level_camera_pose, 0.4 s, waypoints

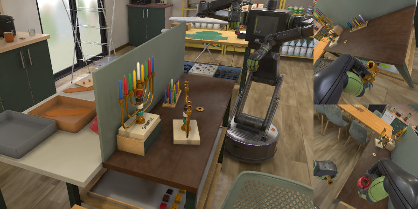R 546 371 1842, 15 99 -5, -35 1 -94, 16, tips 16 25 124, 16 68 125, 7 45 63, -10 43 56, -22 42 51. L 657 606 1763, -3 100 -1, 89 3 45, 15, tips 15 -30 125, 20 -60 125, 4 -60 125, -12 -54 121, -28 -57 110. Base. Camera 1542, 0 45 89, 100 0 0
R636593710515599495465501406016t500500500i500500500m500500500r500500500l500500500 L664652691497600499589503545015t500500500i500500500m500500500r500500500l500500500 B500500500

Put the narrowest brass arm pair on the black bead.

R636593711515599495465501406001t502516496i502483495 L664652691497600499589503545000t502470488i500517493m501511495r500503499l500499500 B561595441
